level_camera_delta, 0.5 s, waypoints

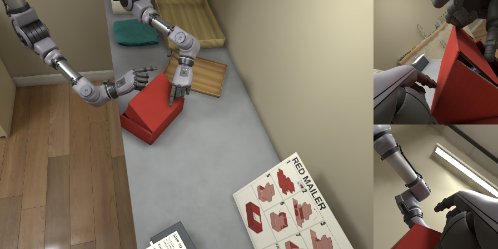R -47 820 809, 91 31 27, 30 -95 7, 72, tips 15 -13 123, 26 105 124, 5 44 74, -11 40 66, -27 37 60. L 64 892 796, -4 97 -25, 17 25 95, 71, tips 15 12 123, 26 -103 125, 5 -44 74, -11 -40 66, -27 -38 60. Base. Camera 986, 10 80 59, 99 -12 0

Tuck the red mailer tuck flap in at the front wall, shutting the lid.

R496508504501499500497t499502501i500500500m500500500r500500500l500500500 L484504510501503501497t500500500i500503501m500500500r500500500l500500500 B500500500
